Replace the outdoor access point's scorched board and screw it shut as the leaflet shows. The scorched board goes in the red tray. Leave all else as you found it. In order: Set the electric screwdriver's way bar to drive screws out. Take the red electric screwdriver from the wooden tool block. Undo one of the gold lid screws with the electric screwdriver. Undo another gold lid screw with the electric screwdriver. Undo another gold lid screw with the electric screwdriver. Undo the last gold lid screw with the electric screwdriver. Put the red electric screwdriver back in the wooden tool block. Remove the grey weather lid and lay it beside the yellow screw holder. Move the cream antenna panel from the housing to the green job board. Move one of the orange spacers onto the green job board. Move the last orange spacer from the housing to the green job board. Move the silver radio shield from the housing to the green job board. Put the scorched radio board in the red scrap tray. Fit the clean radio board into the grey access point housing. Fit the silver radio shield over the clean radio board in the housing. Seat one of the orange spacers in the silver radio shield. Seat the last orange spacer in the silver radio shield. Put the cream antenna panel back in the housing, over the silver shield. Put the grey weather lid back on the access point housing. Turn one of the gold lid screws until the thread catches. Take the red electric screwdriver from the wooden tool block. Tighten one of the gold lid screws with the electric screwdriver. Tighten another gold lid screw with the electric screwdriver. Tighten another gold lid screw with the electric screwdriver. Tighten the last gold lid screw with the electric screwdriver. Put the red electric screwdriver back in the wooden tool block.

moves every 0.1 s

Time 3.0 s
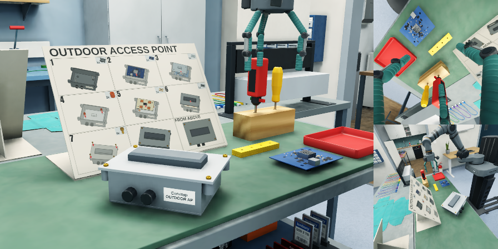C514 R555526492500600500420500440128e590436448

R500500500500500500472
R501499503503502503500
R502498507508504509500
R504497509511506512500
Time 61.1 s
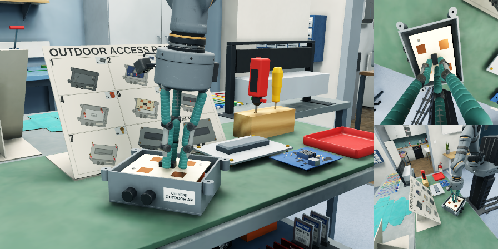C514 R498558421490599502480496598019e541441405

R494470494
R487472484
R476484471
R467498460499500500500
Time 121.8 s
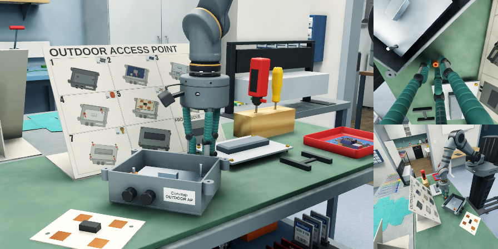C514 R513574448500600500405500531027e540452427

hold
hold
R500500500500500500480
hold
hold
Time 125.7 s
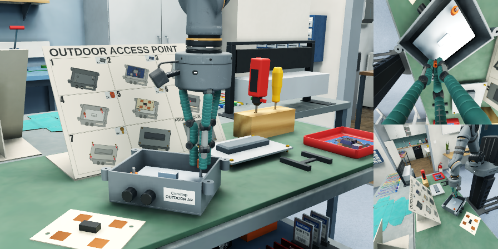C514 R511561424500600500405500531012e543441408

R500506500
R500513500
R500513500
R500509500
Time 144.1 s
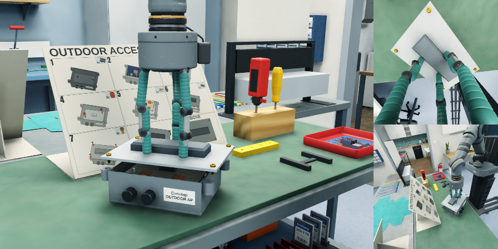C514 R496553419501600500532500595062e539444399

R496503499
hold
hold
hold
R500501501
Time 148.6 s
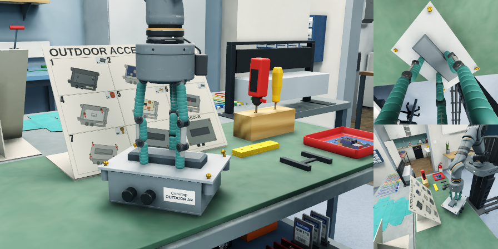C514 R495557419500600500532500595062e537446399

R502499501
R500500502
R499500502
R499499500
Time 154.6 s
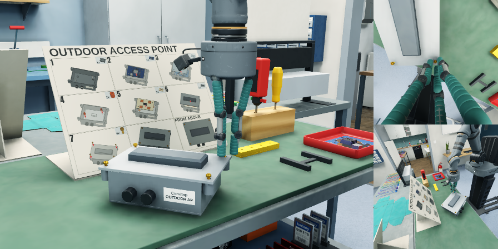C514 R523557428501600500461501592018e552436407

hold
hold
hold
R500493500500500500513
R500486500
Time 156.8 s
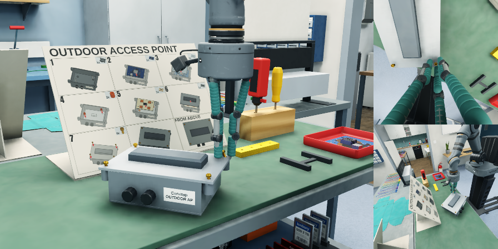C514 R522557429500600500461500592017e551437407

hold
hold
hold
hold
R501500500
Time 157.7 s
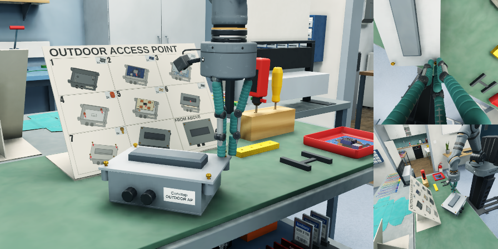C514 R523557428500600500461500592011e552437406

R502499499
R502500499
R502500499
R502500499
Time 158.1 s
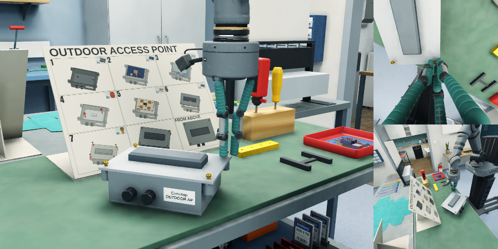C514 R524557428500600500461500592011e552436406

R502500499
R501500499
R501500499
hold
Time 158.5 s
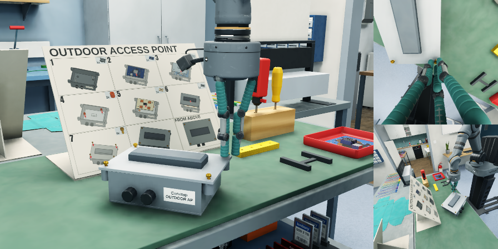C514 R524557427500600500461500592011e553436406

hold
hold
hold
R500501500
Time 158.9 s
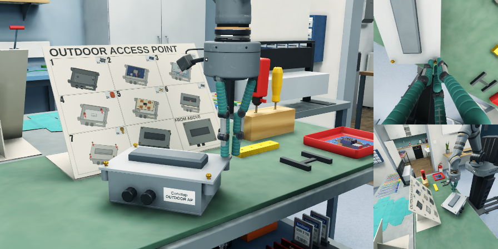C514 R524557427500600500461500592011e553436406

R499501501
R498501501
R498500502
R498500502
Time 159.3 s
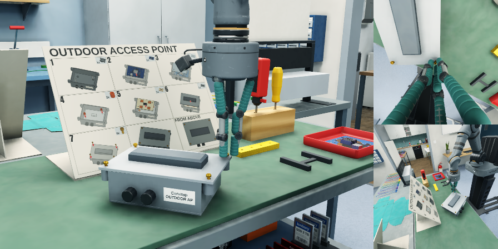C514 R523557428500600500461500592011e552436406

R498500501
R498500501
R499499501
R499499501
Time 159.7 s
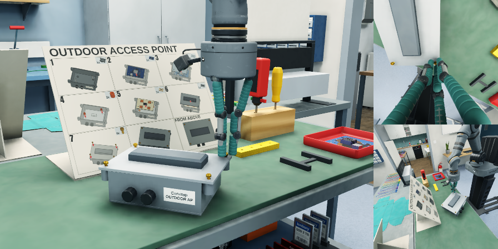C514 R523557428500600500461500592011e552437406

hold
hold
hold
hold
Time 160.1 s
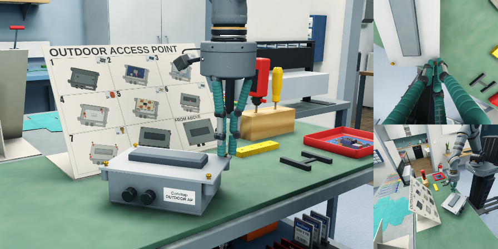C514 R523557428500600500461500592011e552437406

R500486500
R502473503501499501540
R508474516505497502540
R515482530510495503540
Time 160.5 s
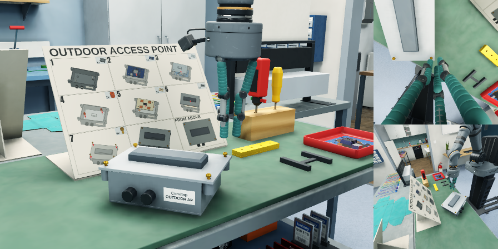C514 R525547433498600505459494591019e558433403

R519489542513493504540
R522494547515492505540
R523495548516492505540
R523495548516492505540
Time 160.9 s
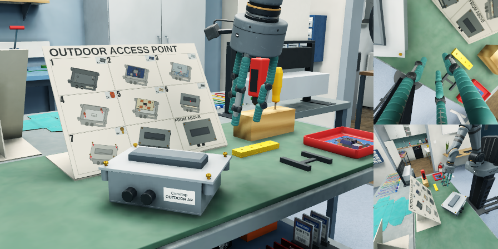C514 R535545453488596526450471582054e568430404

R522495548516492505540
R523495549516492504500
R523494548516491504500
R523493546516492505500
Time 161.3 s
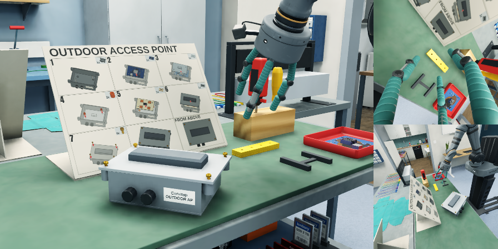C514 R544543474476586545443450565089e573430408

R521493542516493505500
R518494538516493504500e512512513
R515495533516493503500e512515513
R513495528517493503500
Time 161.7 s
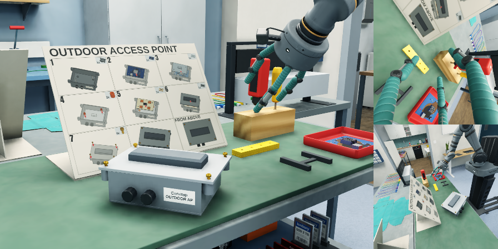C514 R552541489465572560440433545089e579435416

R513496527518493504500
R513496527517493504500
R512496527517493504500
R512496526517493504500
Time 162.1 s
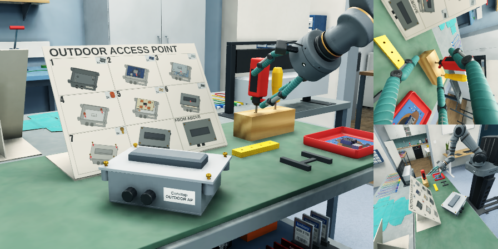C514 R557539501454552572441421519089e587443427

R512496525517493504500
R512496525516493505500
R511497524516493505500
R510497521514494504500
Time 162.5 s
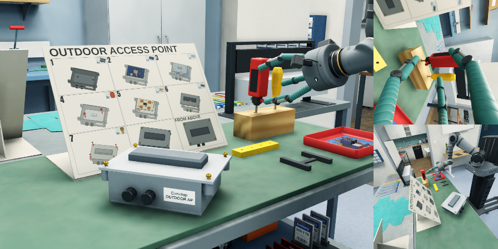C514 R562537512443530577446416493089e598456440

R506498512509497502500
R502499503
hold
hold
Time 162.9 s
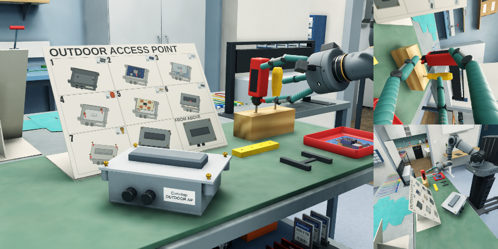C514 R563537514442526577447416487089e601460443

R492500509500499500500
R483499518500498500500
R480499521
R481499521
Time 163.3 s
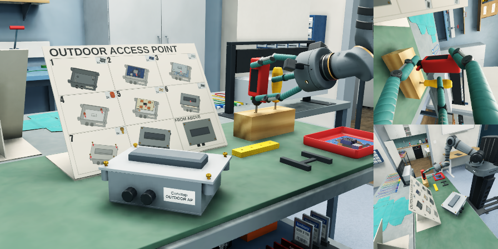C514 R557536521440526576447416486089e597461446

R484499519500500500500
R487500516
R493500509
hold
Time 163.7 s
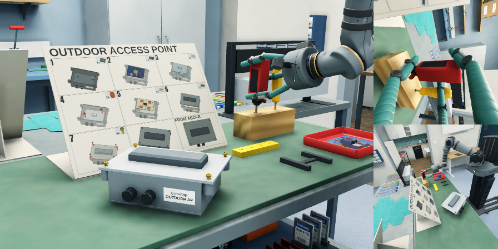C514 R552536527440526576447416487089e592463448

hold
R500500500500500500460
R500500500500500500460
R500500500500500500460
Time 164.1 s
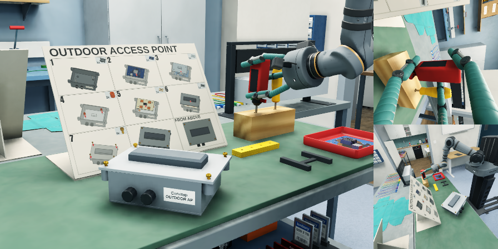C514 R552536527440526576447416486082e592463448

R500500500500500500460
hold
hold
hold
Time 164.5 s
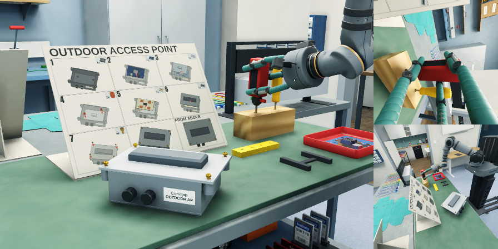C514 R552536527440526576447416486061e592463448

hold
hold
hold
hold
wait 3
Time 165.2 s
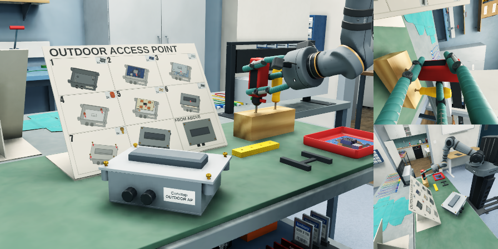C514 R552536527440526576447417486060e592463448

hold
hold
hold
hold
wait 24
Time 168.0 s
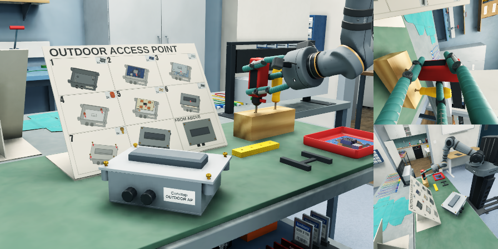C514 R552536527440526576447416487060e592463448

hold
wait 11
R500486500
R500470500
R500459499
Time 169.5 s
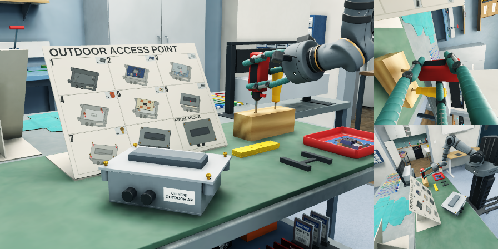C514 R552531527440526576447416487060e592458445

R500457498
R498458494501498500500e498475476
R496462486501495500500e500478476
R492474472500489500500e505484482
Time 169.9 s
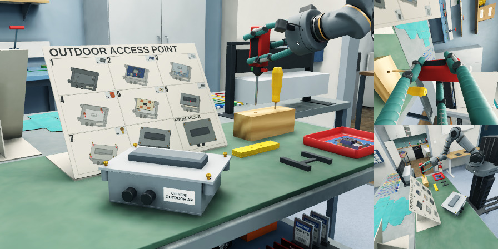C514 R551513523438527574447417485060e591445435

R488489461500484500500
R486498455501481500500
R485500452500481500500
R485500451500480500500
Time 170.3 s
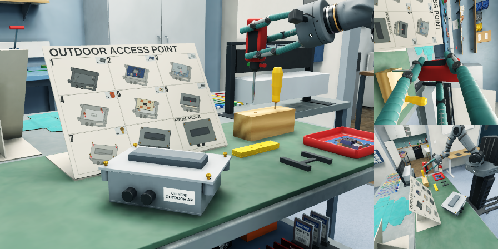C514 R545510505421527555452417472060e594442431

R485501450500480499500
R486501451500480499500
R486500451500480500500
R485500450500480500500
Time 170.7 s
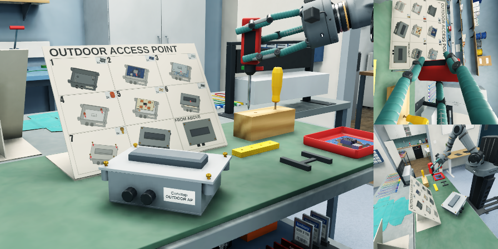C514 R539510483409528530461417459060e596440430

R485500450500480499500
R486500450500480499500
R486500450500480500500e494501497
R486500450499480500500e491502495
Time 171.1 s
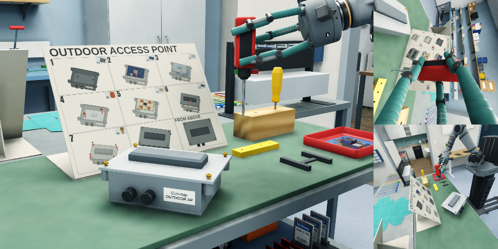C514 R532510462404529503474418450060e594439428

R487501449499481500500
R487500450500481500500
R487500451500481500500
R488501452500481499500
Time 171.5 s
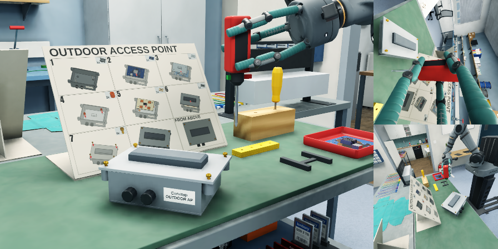C514 R526510440408530475488417445060e589439426

R489503456500482499500
R493510469500487500500
R496516484500494500500
R499512494500498500500
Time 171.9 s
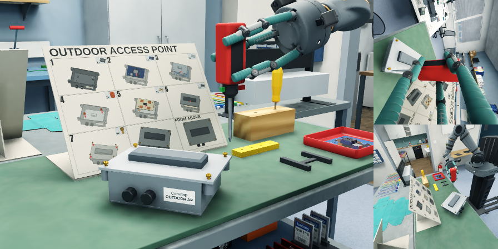C514 R522515426414530458499417444060e584441428

hold
hold
hold
hold
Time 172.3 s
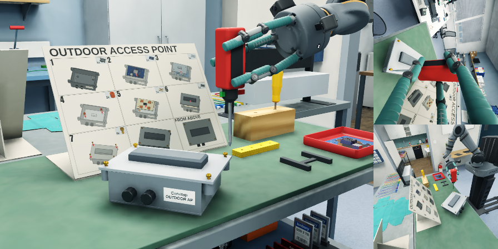C514 R522516425415531457499418443060e584442428

R496502499
R493504496
R495505497
R499505499
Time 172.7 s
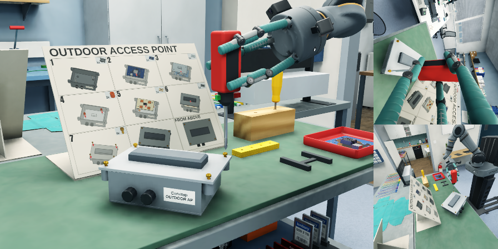C514 R520518424415530457499418443060e583443428

R501506501
R500507500
R500507500
R500508501
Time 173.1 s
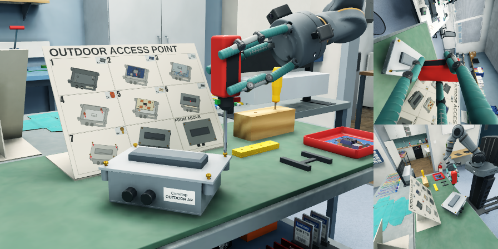C514 R521519424414529457500418443060e583444430

R499509502
hold
hold
R498510502
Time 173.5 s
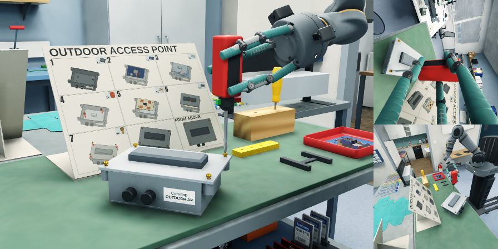C514 R521519424414529457501418443060e583445431

hold
hold
hold
R497510502
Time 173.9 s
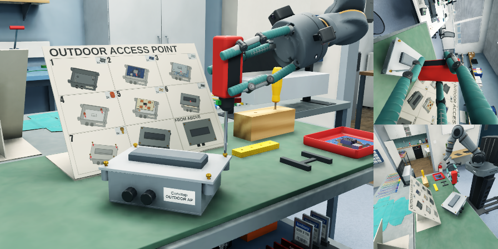C514 R521520424414529457501418443060e583445431

hold
hold
hold
R498509503
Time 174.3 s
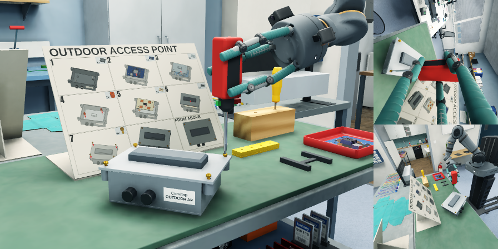C514 R521520424414529457501418443060e583445431

R498509502
hold
R497509502
hold
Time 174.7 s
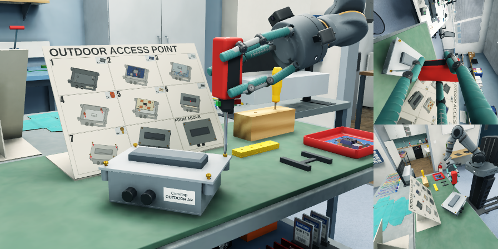C514 R521520424414529457501418443060e583445431

hold
R498509502
hold
hold
